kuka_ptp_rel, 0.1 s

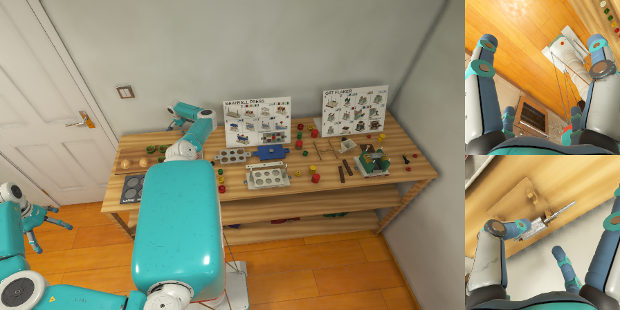R joints -40 66 34 72 67 -72 41, 86 -826 112, -1 -23 -97, 15 -96 23, 43, tips 0 -28 123, 97 0 108, 0 28 123, -97 0 108. L joints 109 17 -71 60 -75 99 -23, 467 -37 417, 1 0 -100, -1 -100 0, 126, tips 0 73 123, 73 0 123, 0 -73 123, -73 0 123. Torso joints 598. Base. Camera -159 391 1211, -4 -65 -76, -99 10 -4

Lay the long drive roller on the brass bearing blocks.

R: PTP_REL {A1 0.51, A2 -0.70, A3 -0.32, A4 -1.74, A5 -0.69, A6 1.36, A7 0.11}
R: GRIP(43.3)
